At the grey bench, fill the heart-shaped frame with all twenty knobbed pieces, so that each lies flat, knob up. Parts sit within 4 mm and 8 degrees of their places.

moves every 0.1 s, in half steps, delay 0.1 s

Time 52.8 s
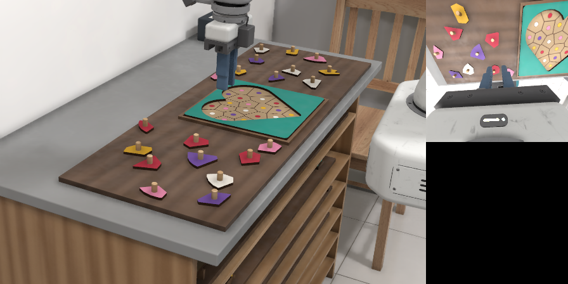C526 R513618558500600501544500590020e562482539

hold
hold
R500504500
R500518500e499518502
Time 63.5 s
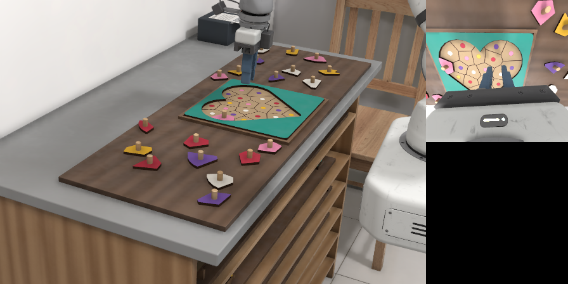C526 R528640623497600501536500593020e569512573

R553498628504528505500
R553498628502528504500
R553500628503526502500
R552500627503526502500
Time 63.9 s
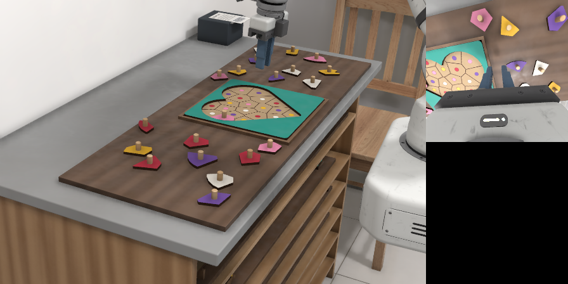C526 R540640652495600502555501583020e575519586

R553498625503528502500
R552498627503528502500
R552500627503526502500
R552500627505526503500
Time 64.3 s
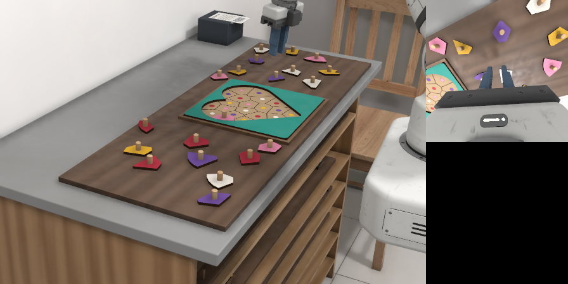C526 R549640674494600505568500573020e580529598

R553498625505528503500
R548500617504526501500
R541500603504522501500
R531504579504516501500
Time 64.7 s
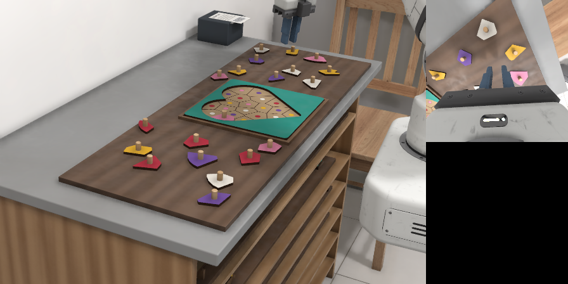C526 R561640701494599508581500558020e586547610

R522502553503510502500
R511504529502506501500
hold
hold
